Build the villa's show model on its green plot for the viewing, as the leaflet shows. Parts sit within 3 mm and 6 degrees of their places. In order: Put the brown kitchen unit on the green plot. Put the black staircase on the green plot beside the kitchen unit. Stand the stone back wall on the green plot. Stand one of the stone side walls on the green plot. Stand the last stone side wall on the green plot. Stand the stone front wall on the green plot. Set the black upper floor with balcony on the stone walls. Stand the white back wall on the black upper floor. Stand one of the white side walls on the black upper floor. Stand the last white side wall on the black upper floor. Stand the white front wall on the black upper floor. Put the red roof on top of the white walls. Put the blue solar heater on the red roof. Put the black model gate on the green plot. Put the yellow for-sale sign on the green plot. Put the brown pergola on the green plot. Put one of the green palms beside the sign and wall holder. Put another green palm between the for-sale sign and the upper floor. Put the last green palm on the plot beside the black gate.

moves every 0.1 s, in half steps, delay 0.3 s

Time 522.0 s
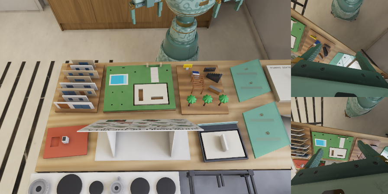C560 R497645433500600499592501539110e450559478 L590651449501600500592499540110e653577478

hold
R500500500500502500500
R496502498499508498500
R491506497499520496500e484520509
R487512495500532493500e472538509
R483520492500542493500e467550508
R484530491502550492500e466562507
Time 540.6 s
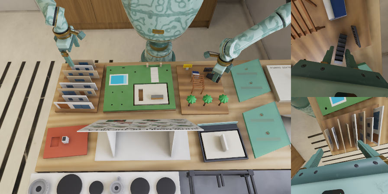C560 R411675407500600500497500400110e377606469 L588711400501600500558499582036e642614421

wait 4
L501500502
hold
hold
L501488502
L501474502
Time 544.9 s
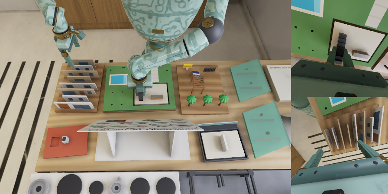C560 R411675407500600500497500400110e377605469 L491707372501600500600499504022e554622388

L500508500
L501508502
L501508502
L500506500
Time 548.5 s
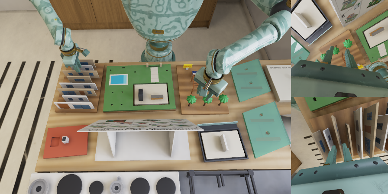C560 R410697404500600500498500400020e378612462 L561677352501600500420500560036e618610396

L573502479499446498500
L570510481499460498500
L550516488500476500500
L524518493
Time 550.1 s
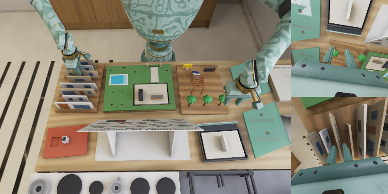C560 R409706404499600500499500400020e379615459 L585680345501600500400501501036e627612403

R500500500
R500500500500500500479
hold
hold
hold
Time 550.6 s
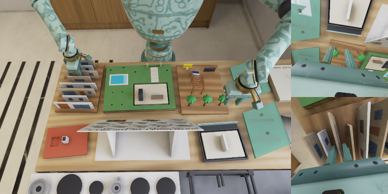C560 R409707404499600500499500400020e379616459 L585680345501600500400501501036e627612403

hold
hold
R500486500
R500470500
R502448499
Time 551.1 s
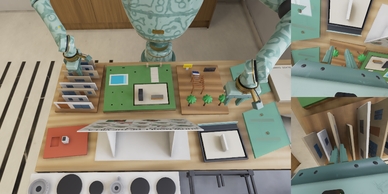C560 R409707404499600500499500400005e379616459 L585680345501600500400501501036e627612403

R509428499
R525420490
R542424481
R566446469e511490449
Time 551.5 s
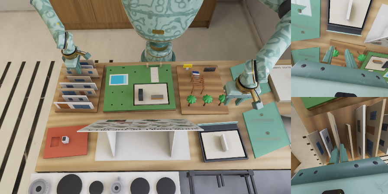C560 R409700404499600499499499400005e379613461 L585680345501600500400501501036e627612403

R583472462501498502500
R593484458
R595488459500498500500
R597488458
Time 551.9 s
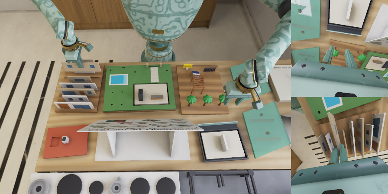C560 R419685400499600499499499400005e379610457 L585680346501600500400501501036e627612403

R597488458
R599488457500498500500
R599488457
R596488456498498501500
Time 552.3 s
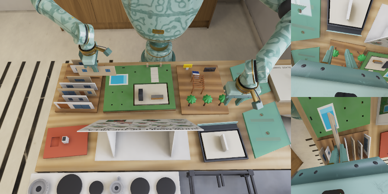C560 R442682389497600500500500400005e391613432 L585680345501600500400501501036e627612403

R594490457
R595488459
R595488459
R597488458498498501500
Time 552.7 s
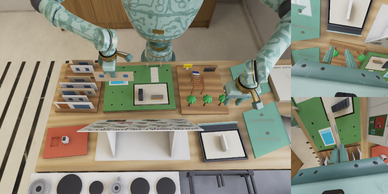C560 R461680380497600500502500400005e403613418 L585680345501600500400501501036e627611403

R594490457
R585498461
R572512467499498498500
R555544474
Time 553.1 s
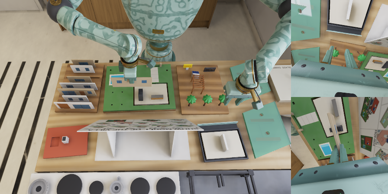C560 R486677369495600500502500400005e428613403 L585680345501600500400501501036e627611403

R539576483
R522586490
R508580494
R500560500
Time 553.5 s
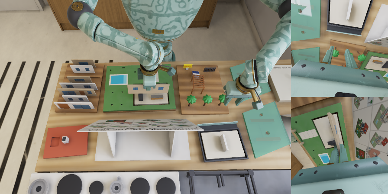C560 R501683363496600500503500400005e443618400 L585680345501600500400501501036e627612403

R497536502
R497516499
R498504501
R498500501
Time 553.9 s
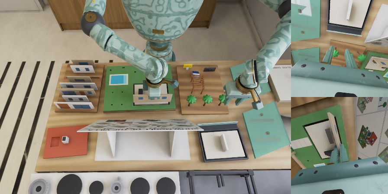C560 R503699362496600500503500400005e447626402 L585680345501600500400501501036e627612403

hold
hold
R498500497499500503500
R497504495
R498506497
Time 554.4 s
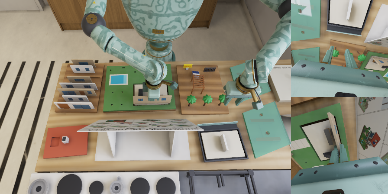C560 R503700362496600499503500400005e447626402 L585680345501600500400501501036e627612403

R498508501
R500506500
R503506501
R503506501
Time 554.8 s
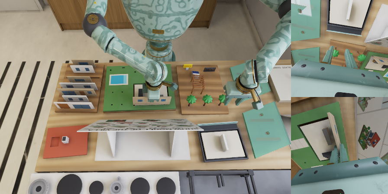C560 R502701361495600499503500400005e448627402 L585680345501600500400501501036e627612403

R500506500499500498500
R498508501499500496500
R497510502498500494500
R498506501499500496500
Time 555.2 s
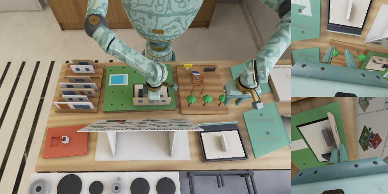C560 R503703361495600499503500400005e449628402 L585680345501600500400501501036e627612403

hold
hold
R498500501500500500515
hold
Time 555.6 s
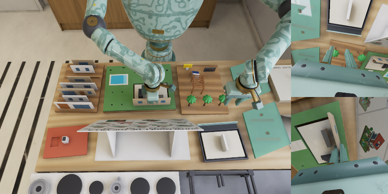C560 R502705361498600499504499400005e447629403 L585680345501600500400501501036e627612403

hold
R500492500
R500480500
R500462500
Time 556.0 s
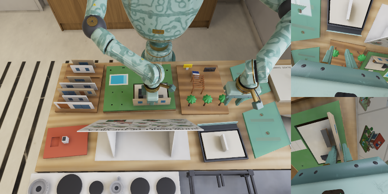C560 R502705361498600499504499400020e447629403 L585680345501600500400501501036e627612403

R498444501e485476493
R485444506
R464456515
R438470523
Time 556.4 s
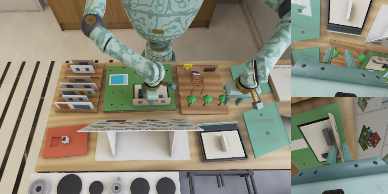C560 R502699361498600499503499400020e445625402 L585680345501600500400501501036e627612403

R417482531
R403490535
R398498539503502501500
R399502540
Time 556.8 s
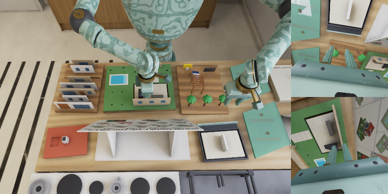C560 R494690363498600499503499400020e435622402 L586680345500600500400500501036e627612403

R398502539500502500500
R400502537500502500500
R400502537
R400502537501502502500
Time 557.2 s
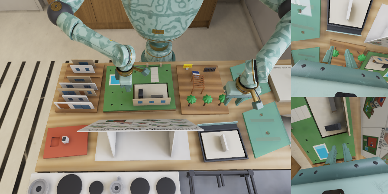C560 R472689371499600499503499400020e414619411 L585680345500600501400500501036e627612403

R400502537
R400502537500502500500
R401502536
R400506537502502499500
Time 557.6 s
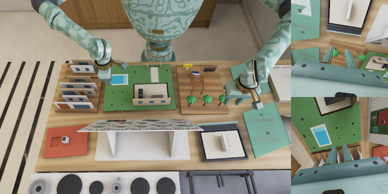C560 R447690381498600499501499400020e393616429 L585680345500600500400500501036e627612403

R402508538
R409514533501502502500
R418520529
R441524521
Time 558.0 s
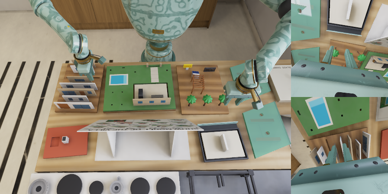C560 R425691389500600499500499400020e383613446 L585680345500600500400500501036e627612403

R469522512
R489516505
hold
hold
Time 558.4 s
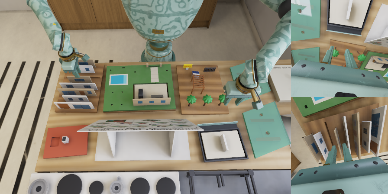C560 R410696394499600500499500400020e380613455 L585680346501600500400501500036e627612403

hold
hold
R500506500
R500516500
R500530500
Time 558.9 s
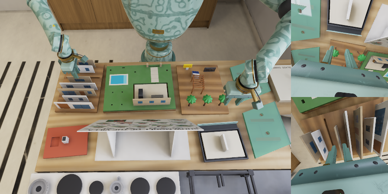C560 R409697395499600500499500400020e380613455 L585680345501600500400501501036e627612403

R500538500
R501532502
R501520502
R501512502
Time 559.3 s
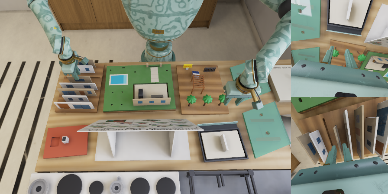C560 R409702395499600500499500400020e381616453 L585680345501600500400501501036e627612403

R500506500
hold
hold
R501498502500500500480
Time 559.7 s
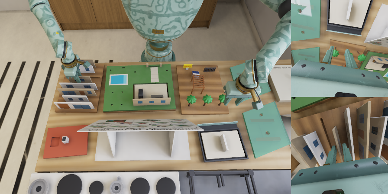C560 R409707395499600500499500400020e382617452 L585680345501600500400501501036e627612403

hold
R500500500
hold
hold
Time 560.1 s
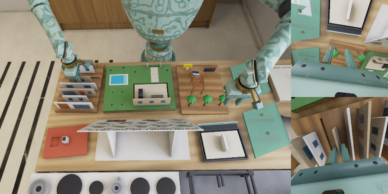C560 R409707395499600500499500400005e382617452 L585680345501600500400501501036e627612403

hold
R500488500
R500472500500502500500
R503448501499506498500
R509428499499514498500
R527418494500530500500
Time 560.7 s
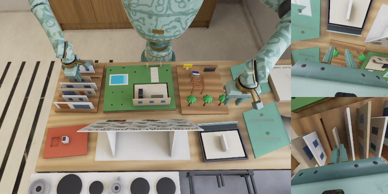C560 R409705395499600500499500400005e381616453 L585680345501600500400501501036e627612403

R548422489500544500500
R571444483502552499500
R587468479501556497500
R598490476499560498500
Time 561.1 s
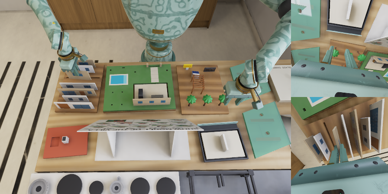C560 R412691394499600499486499401005e380612455 L585680346501600500400501501036e627612403

R599508478499560498500
R601516477499560498500
R602520476499560498500
R600522475499560498500
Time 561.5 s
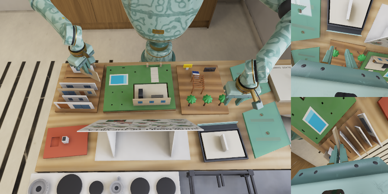C560 R433684389500600498441499419005e386615440 L585680345501600500400501501036e627612403

R600522475497562499500
R600524475497562499500
R596528478497558499500
R584534481497544499500
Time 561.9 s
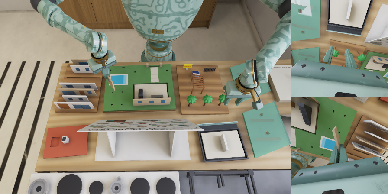C560 R455688383500600498411499454005e400624425 L585680345501600500400501501036e627612403

R567536485497530499500
R542532491499516498500
R519524496499506498500
R504512499
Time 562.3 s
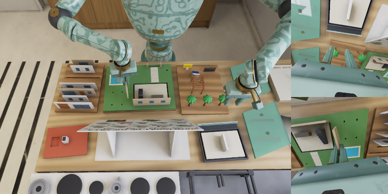C560 R474694379499600496401498489005e412632417 L585680345501600500400501501036e627612403

R500504500500500500500
hold
hold
hold
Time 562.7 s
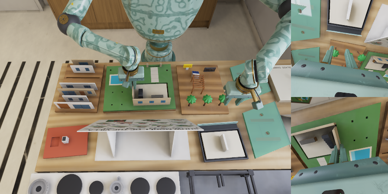C560 R480700377499600496400499496005e418636415 L585680345501600500400501501036e627612403

R500502500
R499508498
R500510500
R502508499
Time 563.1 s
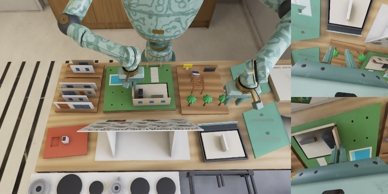C560 R480700377499600496400499496005e418636415 L585680345501600500400501501036e627612403

R501508497
R499508496503500501500
R499508496504500499500
R499510496504500499500
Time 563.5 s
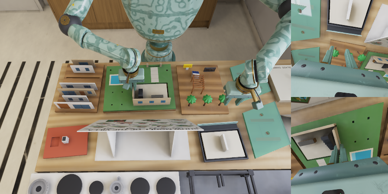C560 R480702376499600496400499496005e419637415 L585680345501600500400501501036e627612403

R499508498503500501500
hold
hold
R500500500500500500515
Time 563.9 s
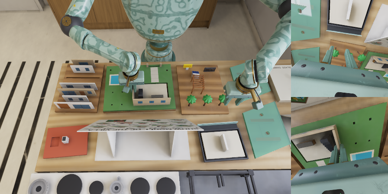C560 R480704375499600499400499496005e420638415 L585680345501600500400501501036e627612403

hold
hold
hold
R501498502
R501490502
